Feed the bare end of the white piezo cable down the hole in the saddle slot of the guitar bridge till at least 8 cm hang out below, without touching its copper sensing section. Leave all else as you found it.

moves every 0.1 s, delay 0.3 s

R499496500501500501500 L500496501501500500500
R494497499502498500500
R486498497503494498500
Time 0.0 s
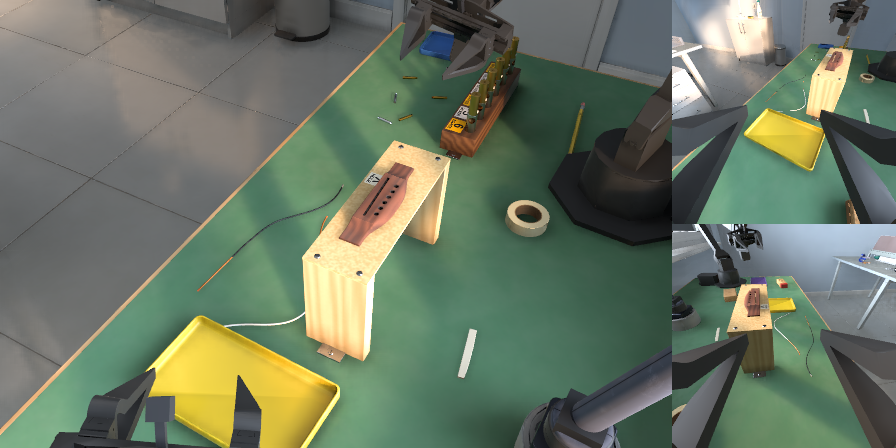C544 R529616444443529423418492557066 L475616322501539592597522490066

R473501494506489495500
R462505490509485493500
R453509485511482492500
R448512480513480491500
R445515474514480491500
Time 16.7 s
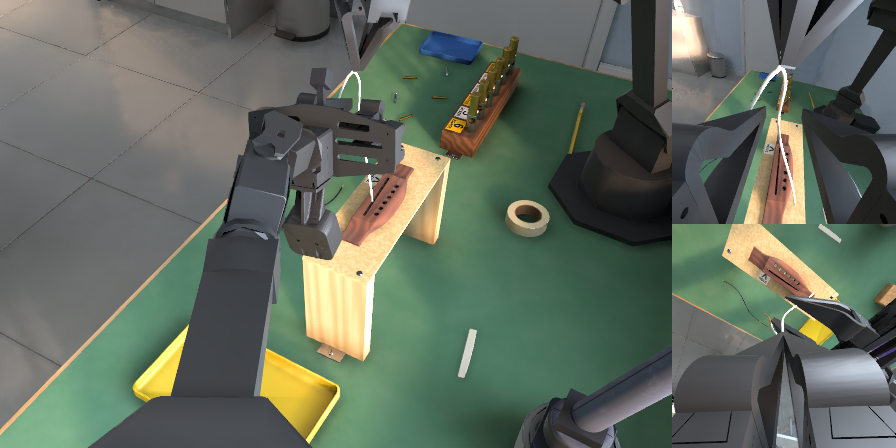C544 R506588395491600498518500402000 L512601395541531586590498457033

hold
hold
hold
hold
hold
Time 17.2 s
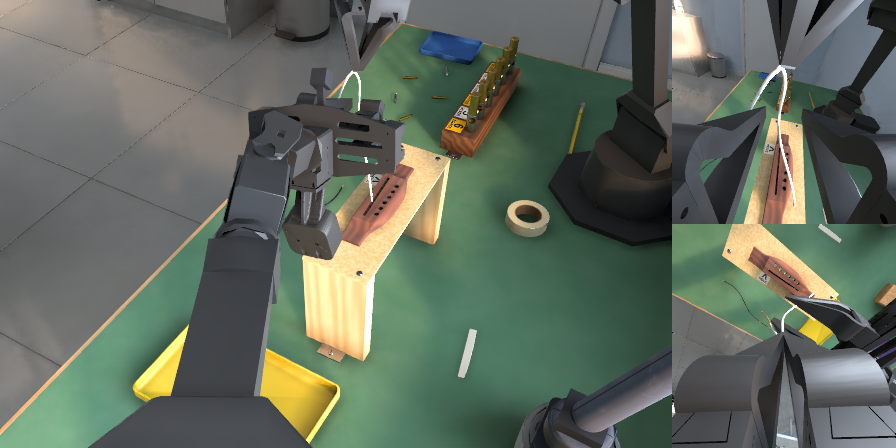C544 R506588395491600498518500402000 L512601395541531586590498457033

hold
L501491500
hold
hold
hold
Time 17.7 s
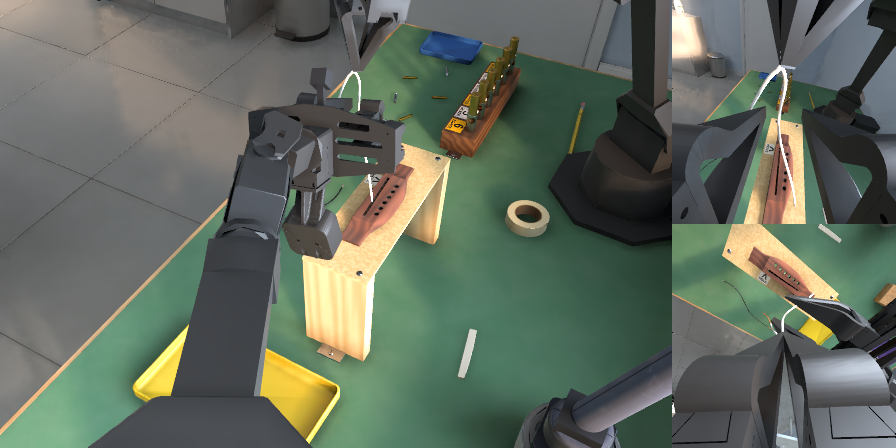C544 R506588395491600498518500402000 L512601395541531586590498457033

hold
hold
hold
hold
hold
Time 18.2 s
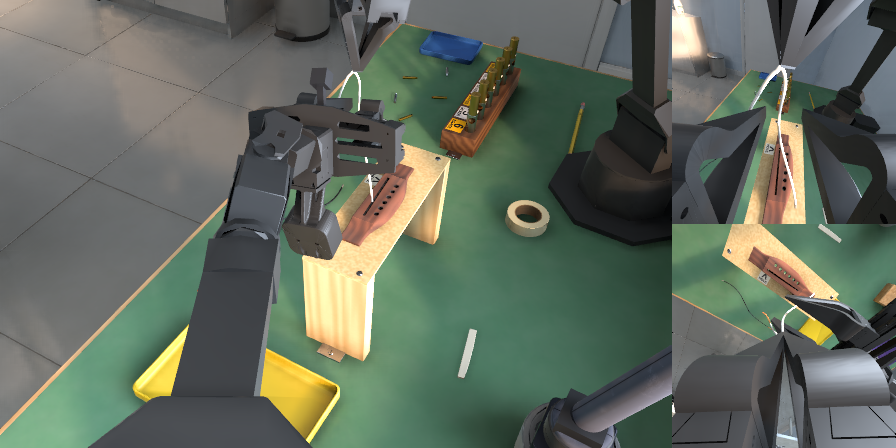C544 R506588395491600498518500402000 L512601395541531586590498457033

hold
hold
hold
hold
hold
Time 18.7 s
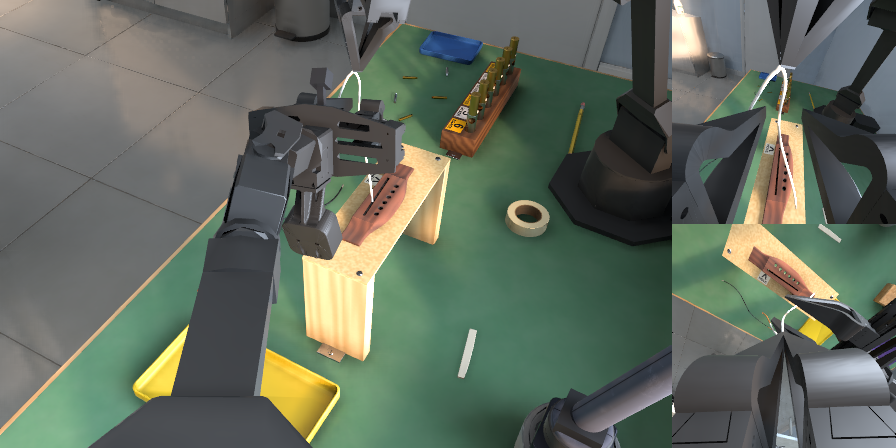C544 R506588395491600498518500402000 L512601395541531586590498457033

L501491500502500500467
hold
hold
hold
hold
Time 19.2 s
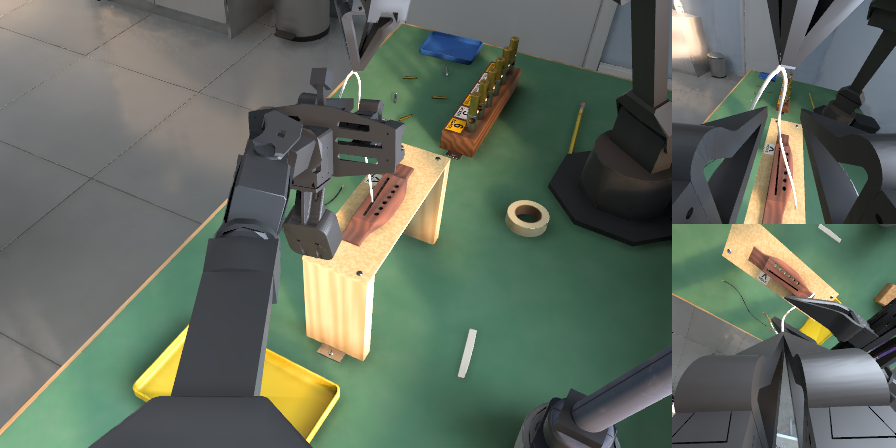C544 R506588395491600498518500402000 L512601395541531586590498457026

hold
hold
hold
R504489501499500503528
R506485502498500504500
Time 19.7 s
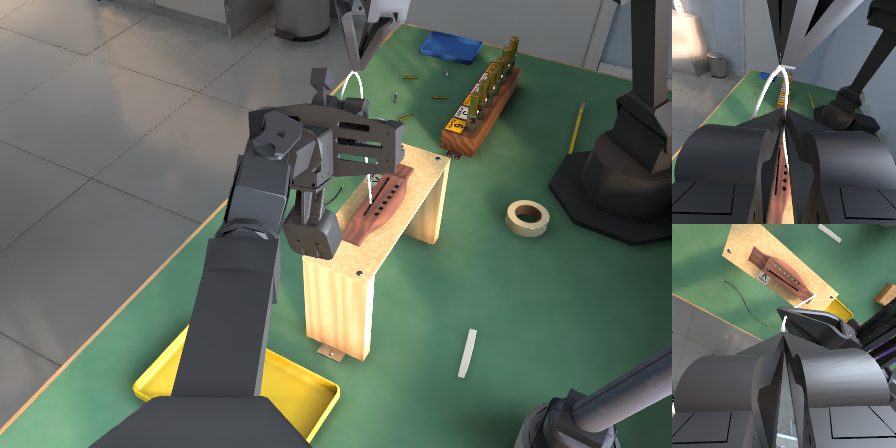C544 R506588395491600498518500402000 L512601395541531586590498457000

R506484502
R506484502498500505500
R507486503497500510500
R508490503495500517500
R509492503493500522500
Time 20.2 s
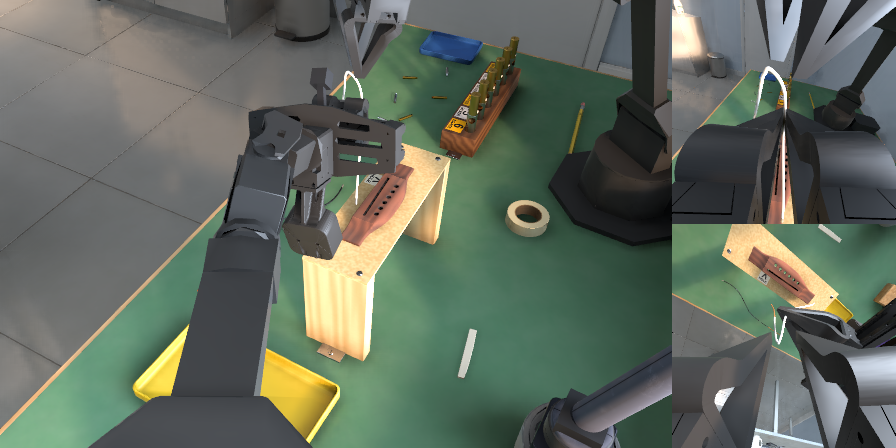C544 R506588395491600498518500402026 L512601395541531586590498457000

R510492503493500524500
R509490503494500519500
R508489503496500513500
hold
hold
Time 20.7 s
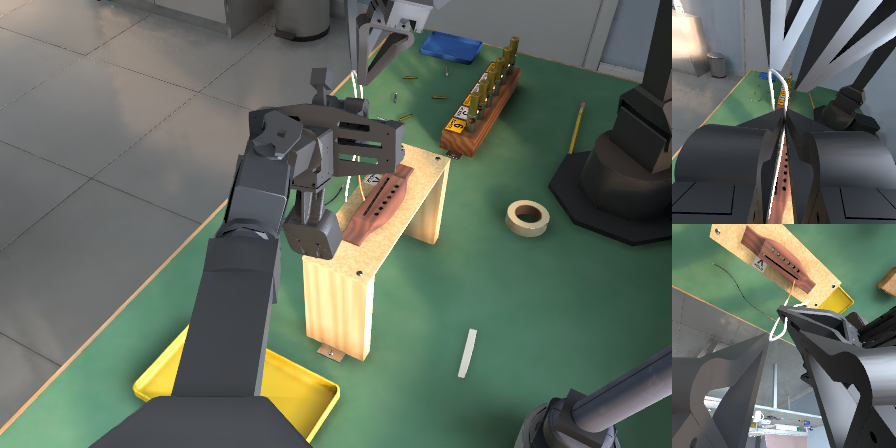C544 R507590395474596493518498402028 L512601395541531586590498457000

hold
hold
hold
hold
hold
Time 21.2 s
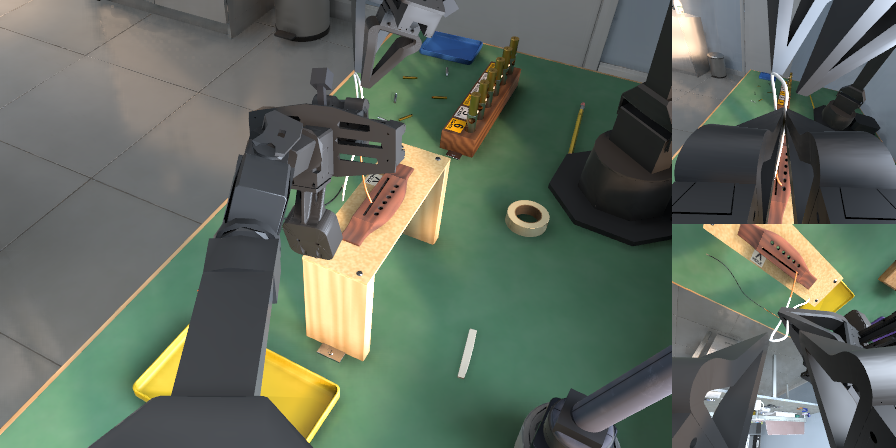C544 R507591396469595492518498402028 L512601395541531586590498457000

hold
hold
hold
hold
hold
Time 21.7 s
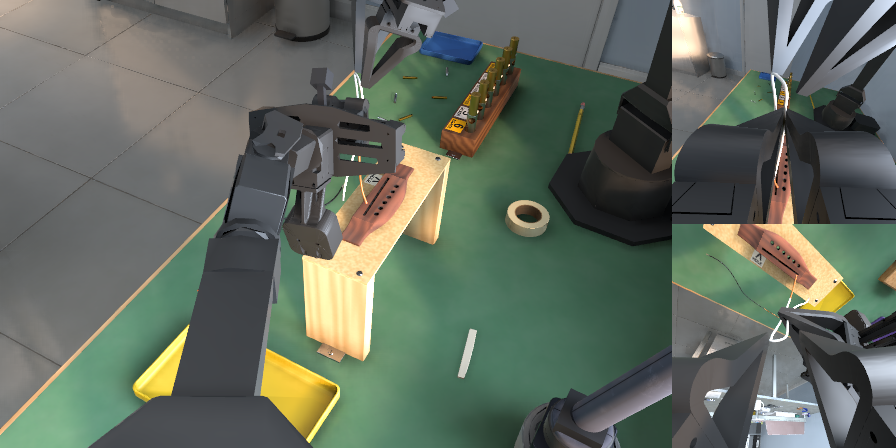C544 R507591396469595492518498402028 L512601395541531585590498457000

hold
hold
hold
hold
R502486502498502503500
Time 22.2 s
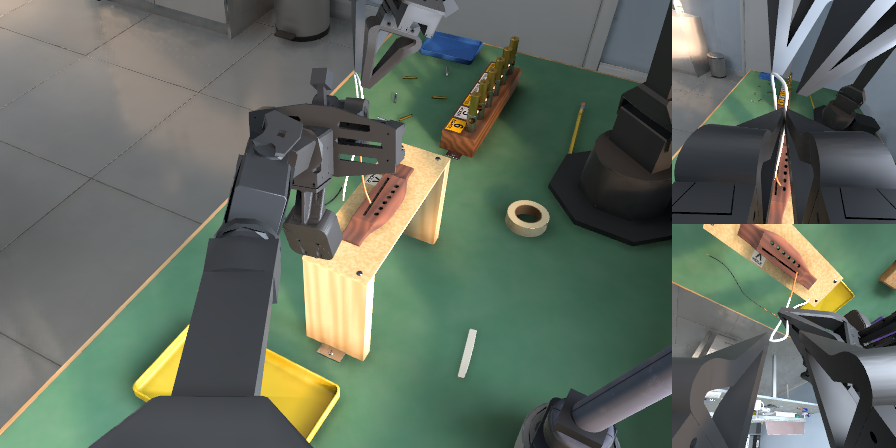C544 R507591396469595492518498402028 L512601395541531585590498457000

R499486502498505501500
R499485502497511501500
R498486501497516501500
R498489500496521500500
R498490499495523501500
